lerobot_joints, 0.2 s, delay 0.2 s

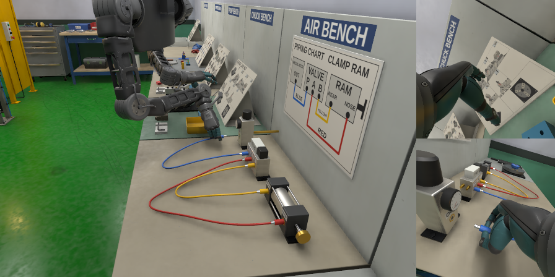R joints 8 11 -68 98 -27 -103 136, 349 -19 884, 30 15 -94, 42 -91 -1, 2, tips 18 33 107, 19 56 109, 6 44 63, -10 43 56. L joints -53 24 -41 132 84 92 -102, 171 260 1023, 25 65 -71, -75 -34 -57, 96, tips 15 12 123, 21 -106 124, 4 -106 125, -13 -107 122. Torso joints 535. Base. Camera 710 -1111 1445, -32 84 -44, 93 36 1
{"right_j1.pos": 8.3, "right_j2.pos": 11.4, "right_j3.pos": -68.3, "right_j4.pos": 98.0, "right_j5.pos": -27.3, "right_j6.pos": -102.7, "right_j7.pos": 135.8, "right_grip.pos": 2, "right_thumb_x.pos": 17.9, "right_thumb_y.pos": 33.4, "right_thumb_z.pos": 106.7, "right_index_x.pos": 18.6, "right_index_y.pos": 55.7, "right_index_z.pos": 109.3, "right_middle_x.pos": 6.4, "right_middle_y.pos": 44.5, "right_middle_z.pos": 62.7, "right_ring_x.pos": -9.9, "right_ring_y.pos": 43.4, "right_ring_z.pos": 55.6, "left_j1.pos": -53.2, "left_j2.pos": 23.8, "left_j3.pos": -40.6, "left_j4.pos": 132.1, "left_j5.pos": 83.7, "left_j6.pos": 91.9, "left_j7.pos": -102.4, "left_grip.pos": 100, "left_thumb_x.pos": 15.0, "left_thumb_y.pos": 12.0, "left_thumb_z.pos": 123.1, "left_index_x.pos": 21.1, "left_index_y.pos": -105.6, "left_index_z.pos": 124.2, "left_middle_x.pos": 3.9, "left_middle_y.pos": -106.2, "left_middle_z.pos": 125.3, "left_ring_x.pos": -12.6, "left_ring_y.pos": -106.9, "left_ring_z.pos": 121.5, "t1.pos": 535.3, "forward.pos": 0.0, "left.pos": 0.0, "turn_left.pos": 0.0}

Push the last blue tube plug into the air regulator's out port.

{"right_j1.pos": 11.6, "right_j2.pos": 7.9, "right_j3.pos": -67.0, "right_j4.pos": 93.3, "right_j5.pos": -24.2, "right_j6.pos": -103.7, "right_j7.pos": 134.2, "right_grip.pos": 0, "right_thumb_x.pos": 20.4, "right_thumb_y.pos": 53.5, "right_thumb_z.pos": 93.1, "right_index_x.pos": 24.3, "right_index_y.pos": 30.5, "right_index_z.pos": 89.8, "right_middle_x.pos": 6.5, "right_middle_y.pos": 44.6, "right_middle_z.pos": 62.7, "right_ring_x.pos": -9.9, "right_ring_y.pos": 43.5, "right_ring_z.pos": 55.6, "left_j1.pos": -53.2, "left_j2.pos": 23.8, "left_j3.pos": -40.7, "left_j4.pos": 132.1, "left_j5.pos": 83.6, "left_j6.pos": 92.0, "left_j7.pos": -102.4, "left_grip.pos": 100, "left_thumb_x.pos": 15.0, "left_thumb_y.pos": 11.9, "left_thumb_z.pos": 123.1, "left_index_x.pos": 21.1, "left_index_y.pos": -105.6, "left_index_z.pos": 124.2, "left_middle_x.pos": 3.9, "left_middle_y.pos": -106.2, "left_middle_z.pos": 125.3, "left_ring_x.pos": -12.6, "left_ring_y.pos": -106.9, "left_ring_z.pos": 121.5, "t1.pos": 535.4, "forward.pos": 0.0, "left.pos": 0.0, "turn_left.pos": 0.0}
